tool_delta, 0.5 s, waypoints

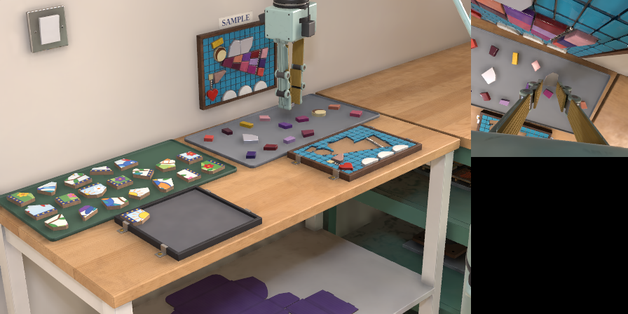R 127 661 1923, 0 100 1, 59 -1 81, 39. Camera 723, -1 39 92, 100 2 0

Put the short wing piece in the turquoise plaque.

R333403488501499519497
